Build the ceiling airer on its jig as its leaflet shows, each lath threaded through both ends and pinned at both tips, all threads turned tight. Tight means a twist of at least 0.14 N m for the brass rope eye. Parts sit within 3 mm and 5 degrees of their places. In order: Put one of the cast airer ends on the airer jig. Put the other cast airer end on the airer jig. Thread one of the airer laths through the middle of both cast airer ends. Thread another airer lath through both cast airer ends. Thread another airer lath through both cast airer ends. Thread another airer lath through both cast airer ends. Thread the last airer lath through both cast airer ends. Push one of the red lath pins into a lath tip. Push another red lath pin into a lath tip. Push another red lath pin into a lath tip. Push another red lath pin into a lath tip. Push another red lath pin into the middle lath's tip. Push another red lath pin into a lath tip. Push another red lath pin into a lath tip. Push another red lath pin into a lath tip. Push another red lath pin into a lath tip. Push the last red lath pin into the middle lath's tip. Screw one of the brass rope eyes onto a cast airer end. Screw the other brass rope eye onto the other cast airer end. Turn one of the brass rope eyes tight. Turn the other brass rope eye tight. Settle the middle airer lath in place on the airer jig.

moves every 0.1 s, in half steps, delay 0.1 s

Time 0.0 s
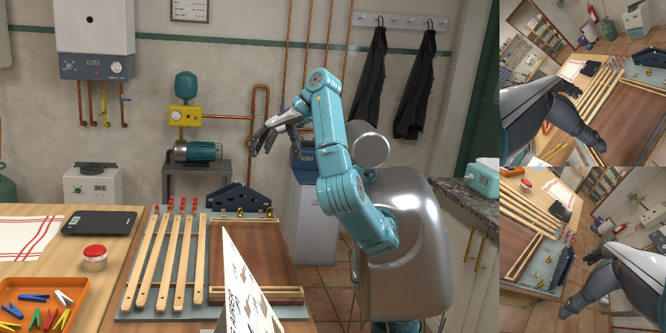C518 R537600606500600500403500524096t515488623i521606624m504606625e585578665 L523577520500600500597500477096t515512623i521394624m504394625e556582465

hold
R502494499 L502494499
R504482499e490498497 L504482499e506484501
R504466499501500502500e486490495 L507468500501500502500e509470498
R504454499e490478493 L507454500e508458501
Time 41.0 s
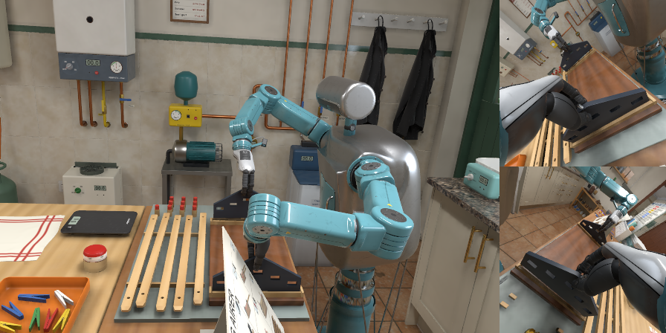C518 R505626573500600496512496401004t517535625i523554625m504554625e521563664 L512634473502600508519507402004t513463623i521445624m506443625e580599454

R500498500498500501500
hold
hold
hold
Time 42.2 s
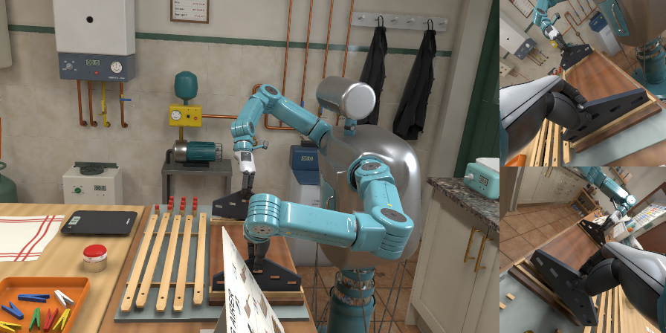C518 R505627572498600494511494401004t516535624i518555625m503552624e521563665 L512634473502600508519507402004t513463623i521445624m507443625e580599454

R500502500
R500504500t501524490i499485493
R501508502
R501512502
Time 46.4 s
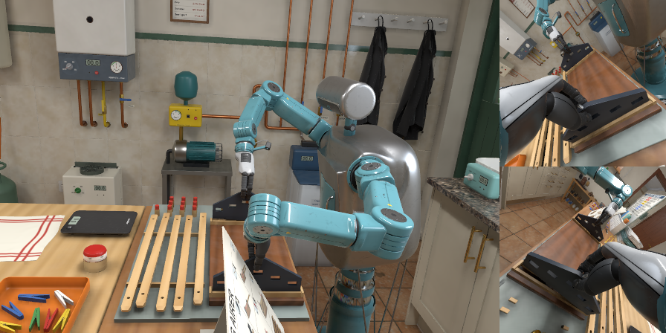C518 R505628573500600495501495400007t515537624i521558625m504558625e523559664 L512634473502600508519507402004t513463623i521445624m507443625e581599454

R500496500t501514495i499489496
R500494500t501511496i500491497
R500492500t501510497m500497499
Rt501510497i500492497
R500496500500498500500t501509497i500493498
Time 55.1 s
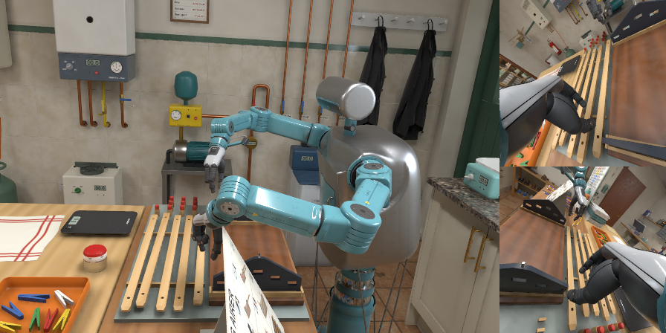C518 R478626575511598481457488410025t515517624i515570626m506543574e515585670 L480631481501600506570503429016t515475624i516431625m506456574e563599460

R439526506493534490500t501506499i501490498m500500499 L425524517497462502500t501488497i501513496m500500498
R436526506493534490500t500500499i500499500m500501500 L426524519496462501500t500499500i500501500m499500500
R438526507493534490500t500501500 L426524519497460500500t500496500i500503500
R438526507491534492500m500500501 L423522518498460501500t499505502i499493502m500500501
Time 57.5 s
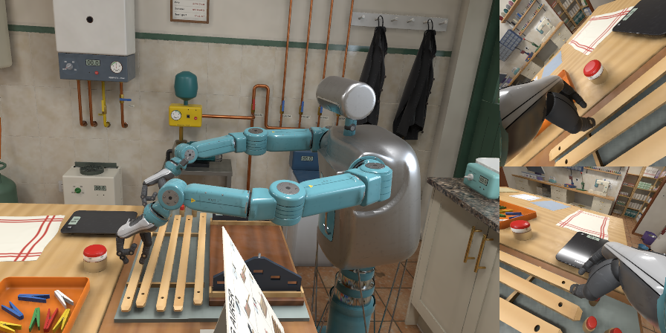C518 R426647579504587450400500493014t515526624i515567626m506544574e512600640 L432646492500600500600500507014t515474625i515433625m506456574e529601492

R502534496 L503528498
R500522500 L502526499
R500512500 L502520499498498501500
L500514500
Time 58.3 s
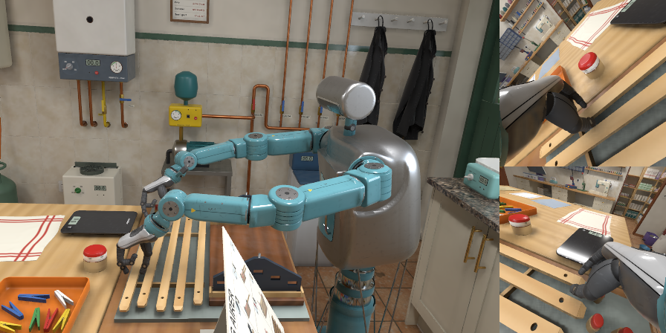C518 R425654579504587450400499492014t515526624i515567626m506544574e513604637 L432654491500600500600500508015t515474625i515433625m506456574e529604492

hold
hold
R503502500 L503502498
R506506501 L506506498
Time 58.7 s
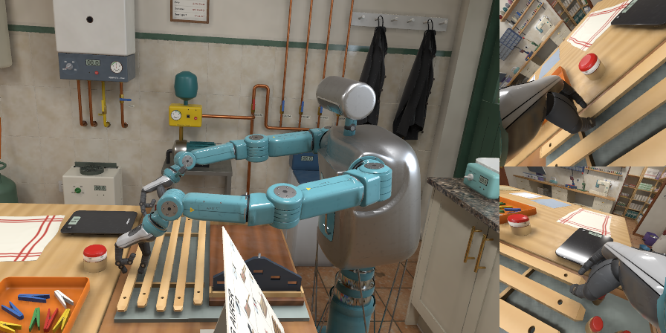C518 R425654579504587450400499492014t515526624i515567626m506544574e513605633 L431653491499600500600501508015t515474625i515433625m506456574e528604494

R504510502 L506510501
R503510500 L501508502
L500506500
L500502500
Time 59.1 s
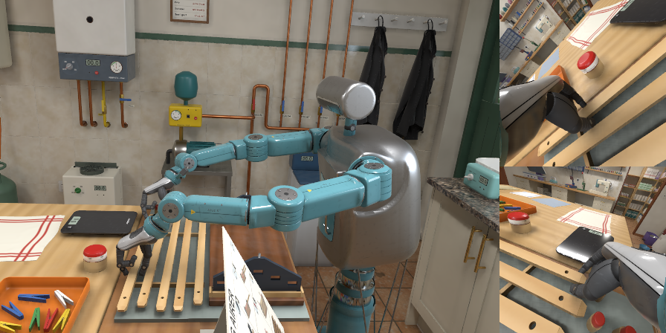C518 R425656579503587450400499492014t515526624i515567626m506544574e513605636 L432655491499600500600501508015t515474625i515433625m506456574e529605493

hold
Rt500503500i500496500 Lt500495500i500502500
Rt500505500i500495500 Lt500494500i500504500
Rt500505500 Li500504500
Rt500502500i500496499 Lt500498499
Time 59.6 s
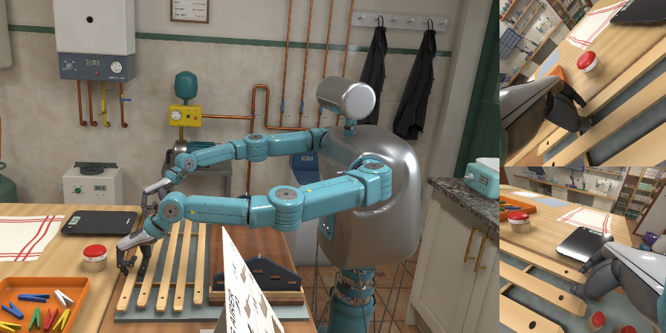C518 R425656579503587450400499492011t515528624i515564626m506543574e513606637 L432655491499600500600501508011t515471625i516434625m506456574e529605493

Rt501511497i502487496m500500498 Lt501488496i501510497m500500499
Rt501519493i503480492m500500497 Lt502478492i503520493m500500497
R500496500i503481493m500500497 L500496500t503475490i504523490
R500480500t501518494m500500497 L500478500t503475490i504524490m500500497
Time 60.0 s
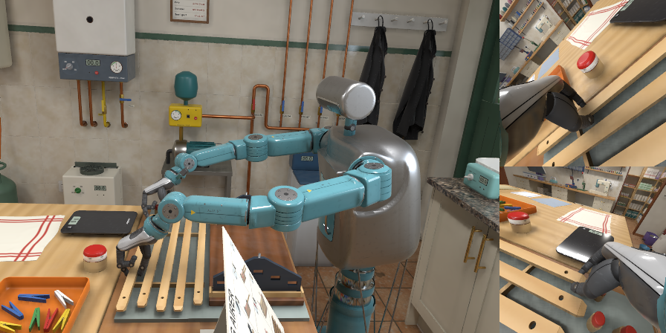C518 R425656579503587450400499492008t516530624i515562625m506544573e513606637 L432655491499600500600501508007t515468624i515436625m506456573e529605493

R502458503500502500500t501520494i503481493m500500497 L501458504t503474490i504525490m500500497e500474493
R509446521t502521493i504479492m500500497e490450563 L507444522t503472488i504527488m500500497e507468482
R517446545i504480492m500500497e492444589 L516446548t503473489m500500497e512472476
R527462572t502519494i503481493m500500497e502450609 L527460575i502526488m500500497
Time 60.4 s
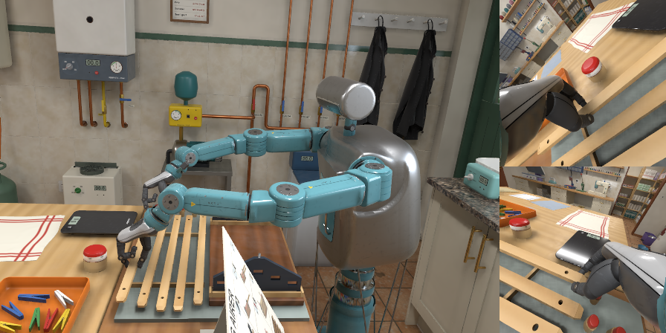C518 R426648580503587450400499493007t515530624i515561625m506544569e511600643 L433648492499600500600501508006t516467624i519437625m506456569e529601491

R536478591m500500497e514460620 L536478593i502526489m500500497
R541488600e524470620 L540488602t503474490i504524490m500500497
R540490602t502518495i503482494m500500497e529482611 L539490604t503476491i504522491m500500497
R540488602i503483494e539484604 L538490602t503478492i503521492m500499498
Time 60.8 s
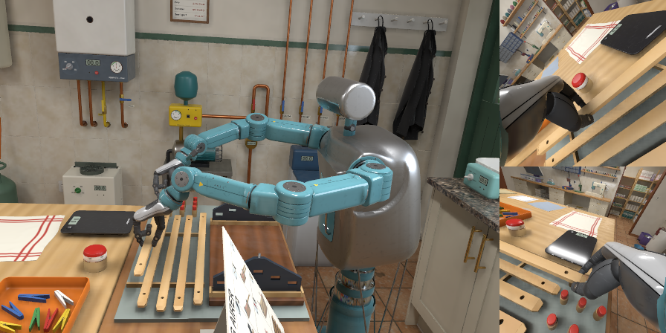C518 R433643598502587450400499493008t515530624i515561625m506544566e514591667 L439642511499600499600501508006t515467624i516437625m506456565e532598486

R539488601t502517495m500501498e542492594 L539490604i500523491m500499498
R538490602t502515495i503484494e547496588 L539488604i503522492
R539492604t501514496i502486495m500501499e550500582 L539490604t503479492i504520492
R539488604t501513496i502487496e558502579 L538490602500500497500t502480493i503519493
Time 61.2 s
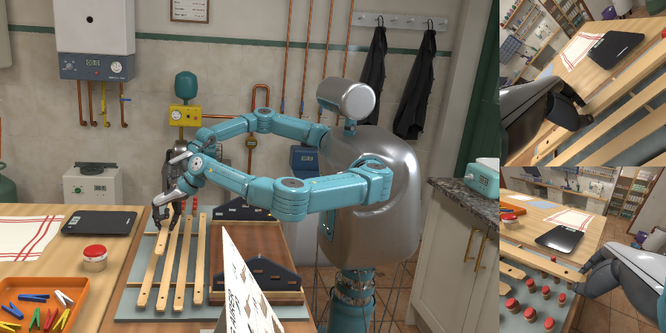C518 R441641620503587450400499493008t515530624i516561625m506545563e522588687 L447640532499600500600501508006t515467624i515437625m506455563e530596489

R539488601e556508570 L539490601t502481494i503518494
R538490602e560510565 L538488602t502481493i503520493
R538492602e559510558 L538490602
R538488602e563508553 L539490601i503519493
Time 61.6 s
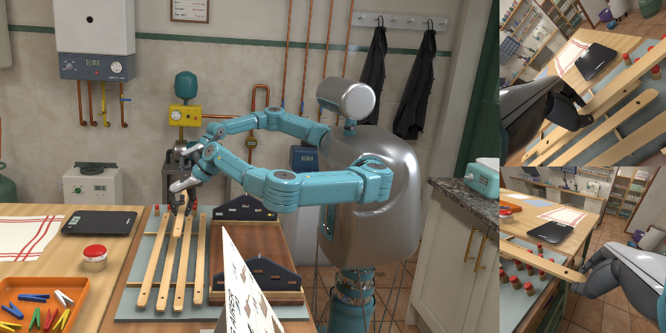C518 R449638641503587450400499493009t515530624i516562625m506545563e535589703 L455638554500600500600500508007t515468624i515437625m506455562e526594498

R539488601 L540490602
R538490602 L539488601
R538492602 L538490602
R538490602500498497500 L538490602
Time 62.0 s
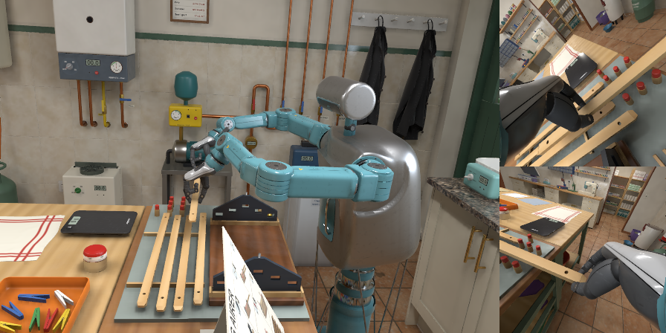C518 R457636663503587450400499493008t515530624i516562625m506545563e548592713 L464636575500600500600500508007t515467624i515436625m506455562e521593511

R539490601 L538488602
R539490601 L539488601e497486585
R541490600 L542490601e503486586
R550494595 L552496594e506492581
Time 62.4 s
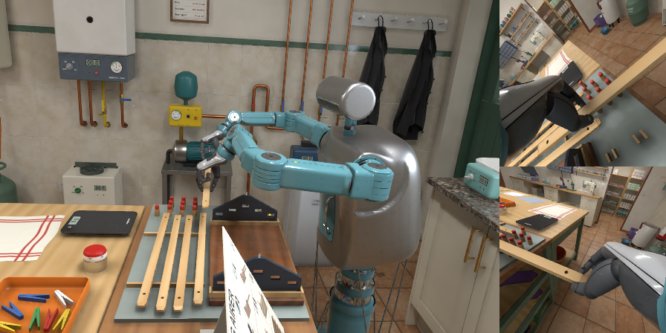C518 R465634684504587450400500492008t515530624i516562625m506545563e559594719 L471633597500600500600500508007t515467624i515436625m506455562e519591529

R563500586 L564500584e511492570
R580510562 L580508562e511480547
R593518540 L593516540e507482530
R587522519 L587522519t503480493i504520493e503498513
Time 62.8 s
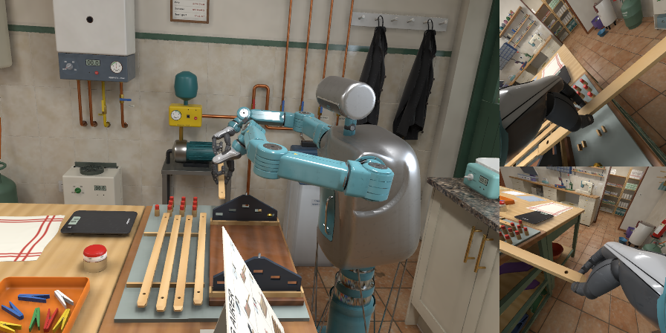C518 R478634702504587450400500492008t515530624i516562625m506545563e571596723 L485633614500600500600500508007t515467624i515436625m506455562e521588544

R570520507 L570520507e500506507
R547514502 L548514501
R527508499 L528508501t502479493i502521492
R512504499 L513504500t502478492i502523491
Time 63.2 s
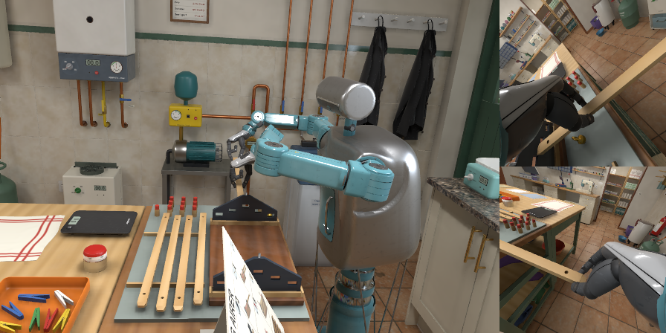C518 R493638705504587451400500492008t515530624i516562625m506545563e587599724 L500637617499600500600501508007t516467624i518436625m506455562e521588545

hold
hold
L498498501
hold
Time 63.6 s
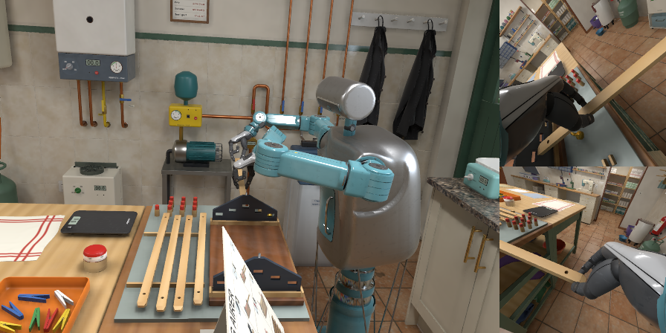C518 R495638705504587450400500492008t515530624i516562625m506545563e588599724 L502638617500600500600500508006t516467624i518436625m506455562e521589546

hold
hold
R503500490 L501500492500502500500
R504500482 L504500482
R503500475 L505500476
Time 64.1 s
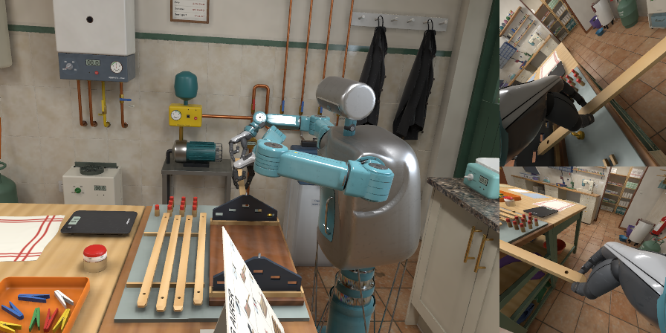C518 R495638704504587450400500492008t515530624i515562625m506545563e588599724 L502638616500600500600500508006t516467624i518436625m506455562e521589545

R502500476 L503500478
R503500480498500501500 L501500482
R502500486 L502500486t501483495i500517494
R501500492 Lt500494498i500506498
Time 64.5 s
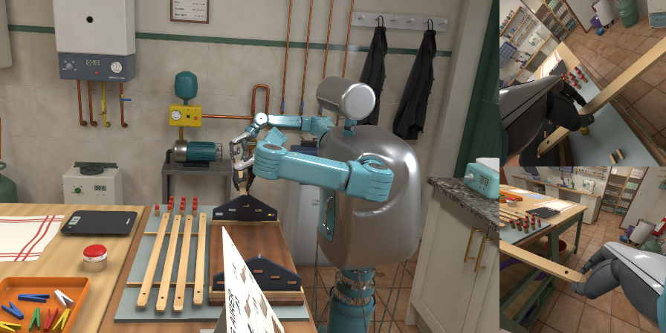C518 R496638699504586450400500492008t515530624i515562625m506545563e589599724 L502638611500600500600500508006t516467624i518436625m506455562e520589541

Lt500501500i501500500
Lt501501500i501499500
Rt502513497i502487496 Lt501501500i501498500
Lt501502500i501498500
Lt500503500i501496500
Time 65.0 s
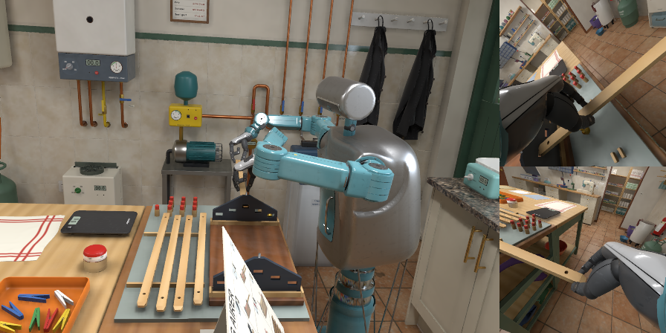C518 R496638698504586450400500492009t515530624i515562625m506545563e589599724 L502638611500600500600500508010t516470624i517434625m506455562e520589540

hold
Rt502511497i502489497 Lt500504500i499499500m500501505
Rt501510497i501490497 Lt499503500i498500500m500502507
Rt501509497 L499496498t499503500i498500500m500502508
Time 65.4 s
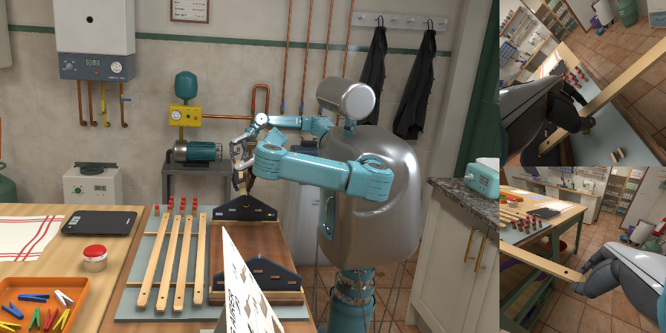C518 R496638698504586450400500492009t516530624i516562626m506545563e589599724 L502638611500600500600500507015t516474624i518431625m506456565e520589540

Rt501508498i501491498 L499480498i498500500m500500506e503472498
R500500497t501509498 L500460497m500499505e507450492
R501498484t502511497i502489497e502506499 L501440484m500500502e511432482
R503500468 L499430466500496500500t500498500i500502500m500500502e513430467
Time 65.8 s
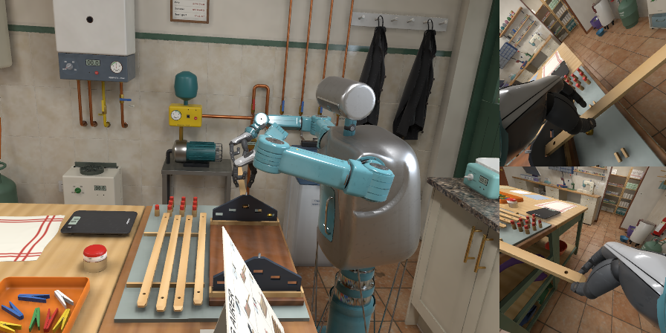C518 R496638698504586450400500492009t516530624i515562626m506545563e589599724 L502632610500600500600500507017t515476624i515431625m506457573e521584539

R504500439t501508498i501491497 L497444434502492499500t500495499i500504499e509450443
R506502415t501507498i501492497 L496466410500490497500t500498500i500502500
R507500397i501493498 L496486395499490498500t500495499i500505499m500499500
R509500390t501509498i501492498m500500501 L496492392500490500500t500501500i500499500
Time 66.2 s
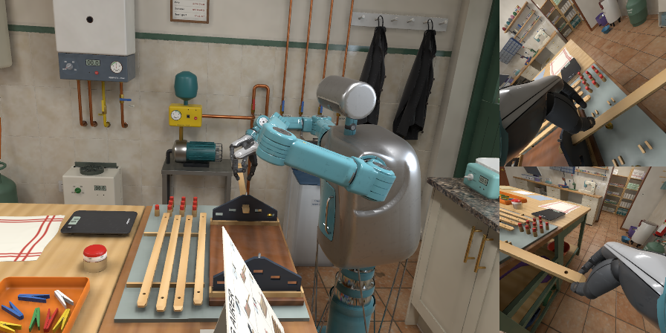C518 R497639684504587450400500492009t516529624i515562625m506545563e590599724 L502622595500600501599500513013t516473624i515433625m507457574e523573527

R508500388t501513496i502488496e474500499 L496496392500490500500
R508500388t501515496i502485495 L498496391499488498500m500500501e524500406
R508500388 L496496392497488500500e531500406
R510498387m500500499 L496494392497488500500e538504405
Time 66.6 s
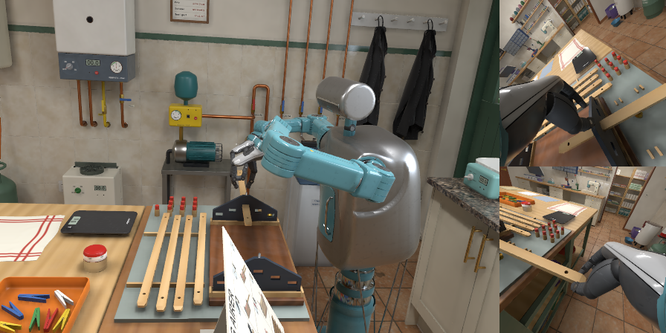C518 R498639660504587450400500492008t516530624i515562625m506545563e585598724 L501621573500600501598500521014t515473624i516433625m507456574e526574506

R510500387 L498498391499488498500e546512405
R508502388 L496496392499488498500
R508502388t501513496i502487496 L496496392499490498500
R508500388e392488461 L496496392500490500500
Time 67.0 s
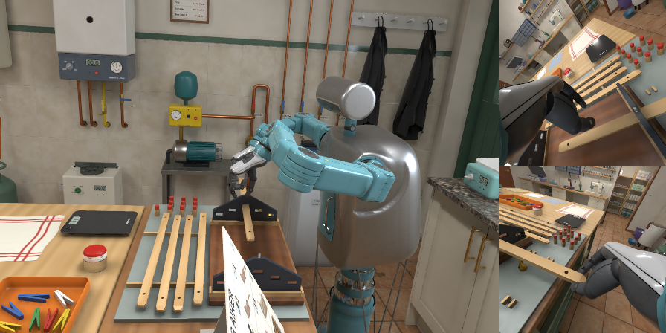C518 R500639637504587450400500492008t516530624i515562625m506545562e569597722 L501620550500600500596500529014t515473624i516433625m507456575e535576487

R510500387e386488449 L498496391500488500500
R509500390e386490436 L496496392498488501500
R506502405 L496498395497490500500
R505500424 L498500401499490498500
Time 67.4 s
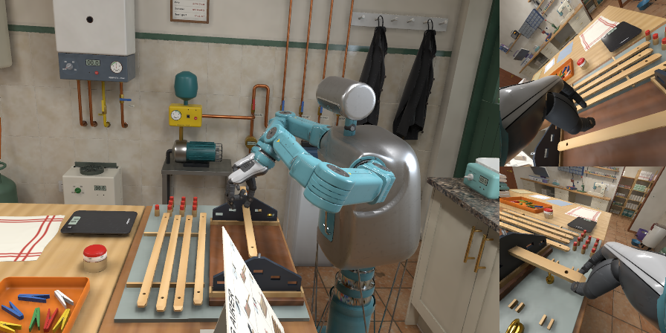C518 R502639613504587450400500492008t516530624i515562625m506545562e546594713 L500619527500600500593500536014t515473624i516433625m507456575e550581470

R504500449 L499514426500492500500
R503500470 L498526451500494500500
R500502487 L499528476
L500522493
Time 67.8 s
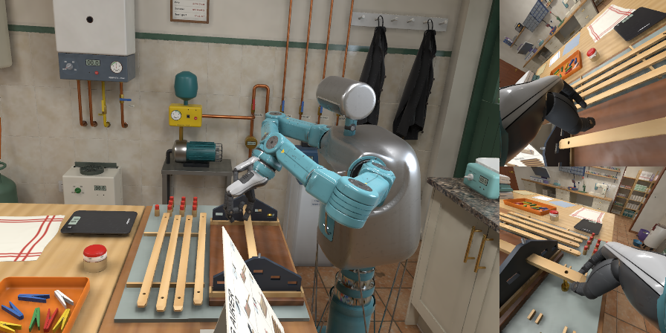C518 R503639604504586450400500492008t516530624i515562625m506545562e535595703 L500623513501600501591499541014t515473624i516433625m507456575e561585462

L500512500498500501500
hold
hold
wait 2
R499500496502498499500
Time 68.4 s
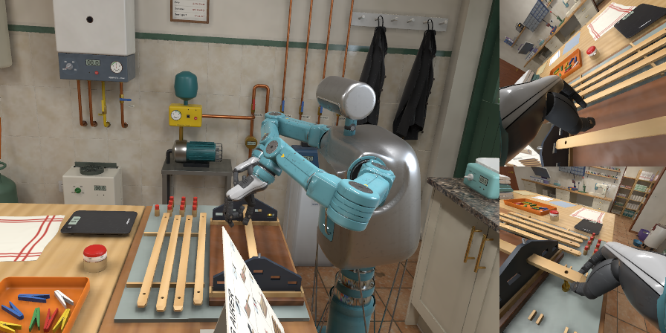C518 R503639604504586450400500492008t516530624i515562625m506545562e534595703 L500625512500600500591500541014t515473624i516433625m507456575e562587461

R497500492
R497500487500498500500
R499500486
R500500487
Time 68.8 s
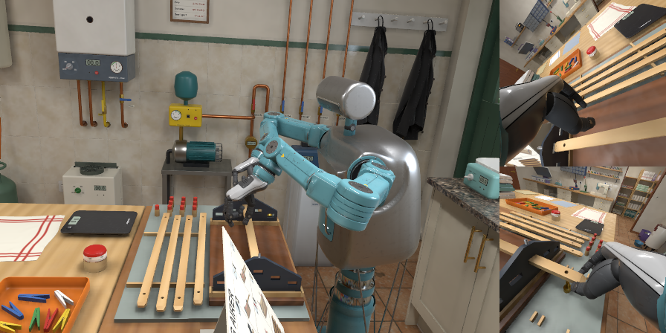C518 R503639602505587450400500491008t516530624i515562625m506545562e533594702 L500625512500600500591500541014t515473624i516433625m507456575e562587461

R502500489
R501500492
hold
hold
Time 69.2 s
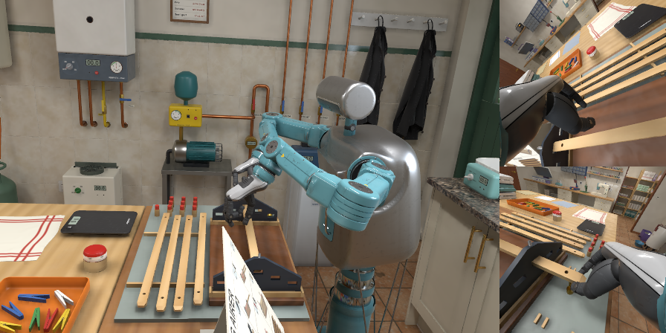C518 R503639600505587450400500491008t516530624i515562625m506545562e531595700 L500625512500600500591500541014t515473624i516433625m507456575e562587461

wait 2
R501502492t500507498i501493498
R501502484497502500500t501500500i500499500
R501502484489502498500t500499500i500501500
R502502486480502497500
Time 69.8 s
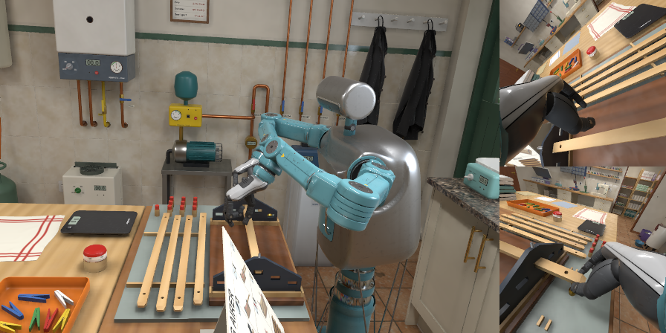C518 R503639598504586449400500491010t516529624i515562626m506545562e530595698 L500625512500600500591500541014t515473624i516433625m507456575e562587461

R502504486473502498500e513526517
R501504484466500498500e519532518 Le503494500
R501504484463500498500t500501500
R502504483463500498500
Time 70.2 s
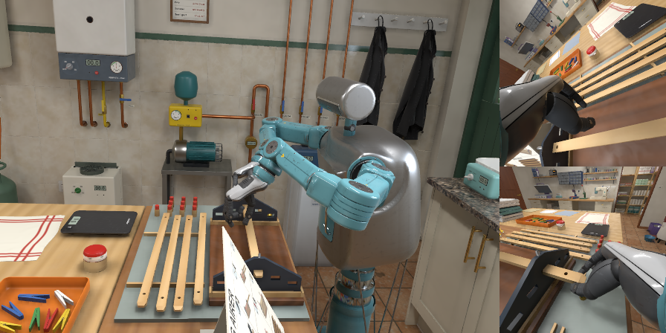C518 R503639594505573432400500492011t516528624i515564626m506545562e532600701 L500625512500600500591500541014t515473624i516433625m507456575e562586461

R502504483465500497500t500502500i500499500 L500500500
R501506482466500498500
R501506482472500499500i500498499
R501504482479500499500t500502499
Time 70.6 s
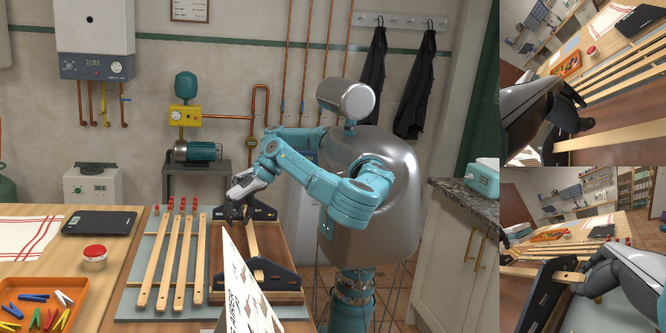C518 R504639590507554416400500492011t516529625i515564626m506545562e536610704 L500625512500600500591500541014t515473624i516433625m507456575e562586461

R501500482487500500500
R502500483494500499500
R502500489i500498500
Rt500503499i501497499m500499511
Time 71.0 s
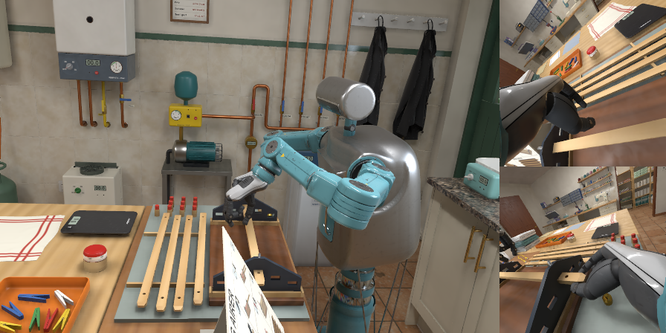C518 R504639586507547412400500492011t515529624i515563625m506545562e537616702 L500625512500600500591500541014t515473624i516433625m507456575e562586461

Rt500508498i501492498m500499509
Rt501513497i502487496m500500504
Rt501513497i502487496m500500497
hold
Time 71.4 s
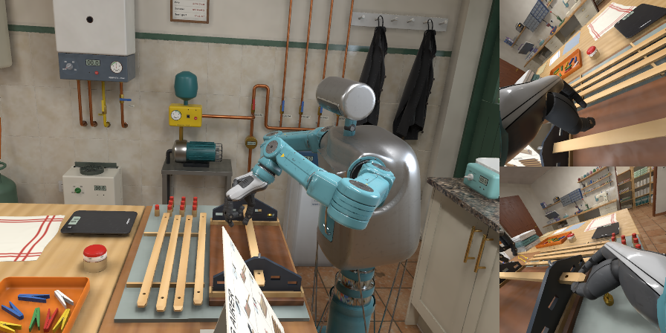C518 R504639586507547412400500492008t515530624i515562625m507544570e536617702 L500625512500600500591500541014t515473624i516433625m507456575e562586461

Rt501511497i502489497m500500497
Rt500509497i501491497m500500497
Rt501507498i501492498m500500497
Rt501505499i501494499m500500497
R500500497m500501498
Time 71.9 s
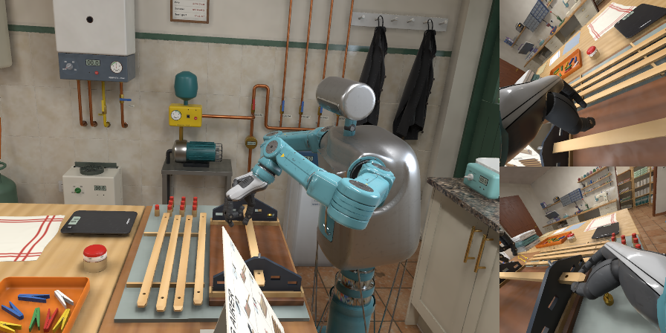C518 R504639586507547412400500492008t515530624i515562625m507544565e536616702 L500625512500600500591500541014t515473624i516433625m507456575e562586461

Rt500505499
R500500497t500504499i500496498m500501501
Rt500503499i500498499m500500502
Rt500502499m500499503
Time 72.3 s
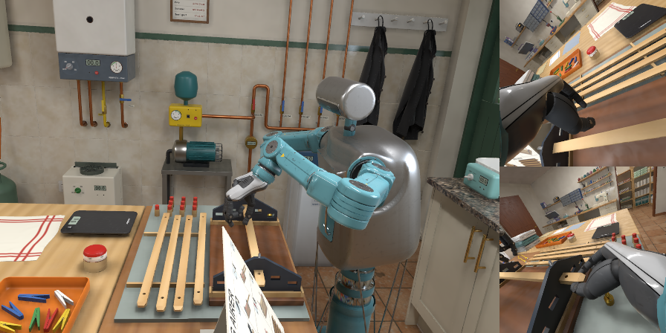C518 R504639585507547412400500492009t516529624i516562625m507545563e536617701 L500625512500600500591500541014t515473624i516433625m507456575e562586461

Rt500504499i500497499m500499504
Rt501508498i501492498m500500502
Rt501512497i502488496m500501499
Rt501513497i502487496
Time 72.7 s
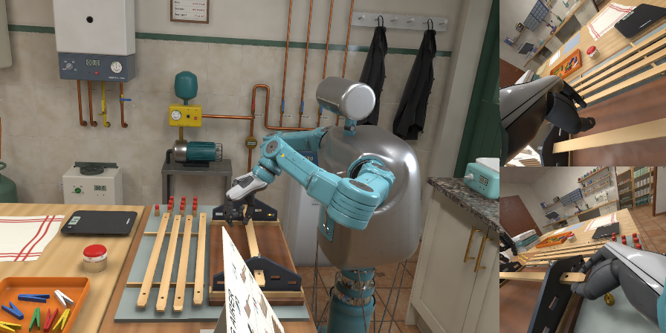C518 R504639585507547412400500492008t516530624i516562625m507544566e536617701 L500625512500600500591500541014t515473624i516433625m507456575e562586461

Rm500500497
Rt501509498i501491498
Rt500503499i500497499m500500501
Rt500499500i500501500
Rt500498500
Ri500501500
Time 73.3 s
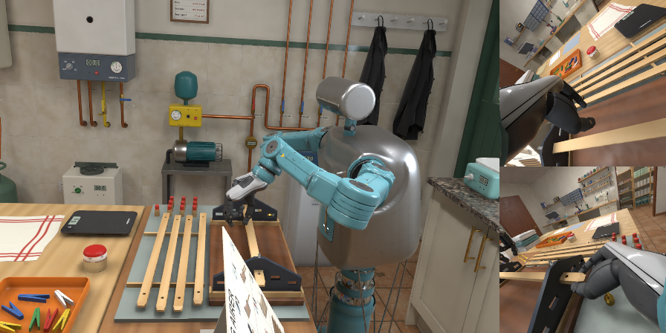C518 R504639585507547412400500492010t515529624i515564625m507544565e536617701 L500625512500600500591500541014t515473624i516433625m507456575e562586461

hold
R500498503 L497502500
R499490516 L480508493500504500500
R496478528 L458516484500508500500
R494464525e511460522 L433526475500512500500
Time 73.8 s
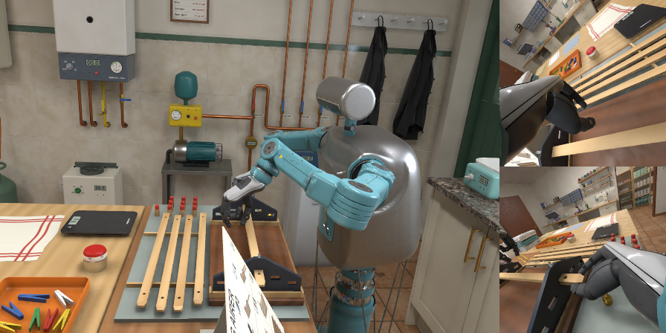C518 R504638587507547412400500492012t515528624i515565625m507545566e537616702 L497626511501600500592500539014t515473624i516433625m507456575e562586461

R490458513504500499500t500499500i500501500m500500502 L413532468501516502500
R473472501513500500500i500502500 L399536464501518502500
R452494494522500503500t500498500m500498505 L397540460500518503500
R433508491531500501500 L395540462500518503500e461514522
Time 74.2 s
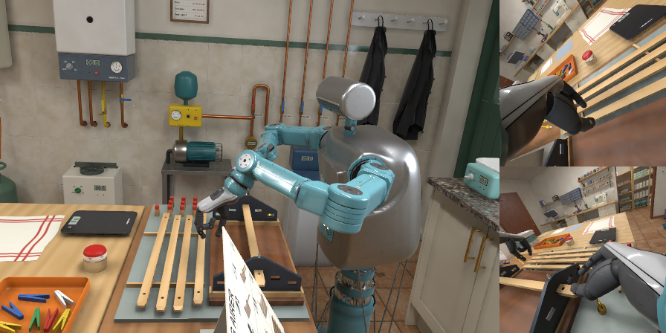C518 R500632590507553415400500492013t515528624i515566625m507544567e537607704 L478633505501600500596499529014t515473624i516433625m507456575e558590463

R422514489537500502500i500501500m499499504 L397538460500518503500e459510526
R416514489538502504500 L397536460500520503500e454512532
R416516489540502502500m500500502 L399538464500518503500
R417516487540500502500m500500502e456452433 L411534469500516503500
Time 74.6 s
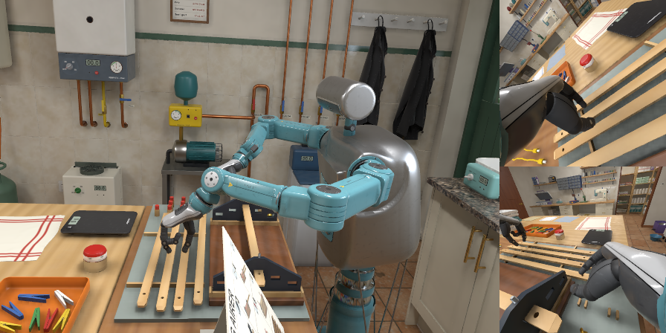C518 R483635588505573431400500492014t515526624i515568625m506543572e527597695 L457641496501600500599499515014t515473624i516433625m507456575e549592469

R417516487538500504500m500501502e459454423 L428526475500514503500
R417516487539502505500 L451516482
R417516487539502505500 L472510489500504503500
R417516487540502502500
